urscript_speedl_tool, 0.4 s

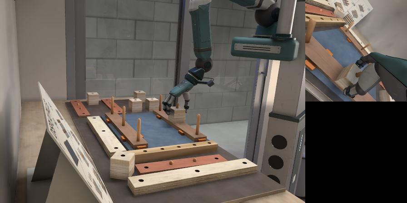R 122 326 1189, -5 99 10, -92 0 -40, 70, tips 16 4 124, 24 89 126, 7 89 126. Base. Camera 414, 1 24 97, 100 -5 0

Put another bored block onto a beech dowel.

speedl(in_tool([-0.019, -0.001, -0.072, 0.00, -0.01, 0.00]), a=5)
rq_move(69)
set_thumb([0.000, 0.000, 0.000])
set_index([0.000, 0.000, 0.000])
set_middle([0.000, 0.000, 0.000])
set_base([0.000, 0.000, 0.000])
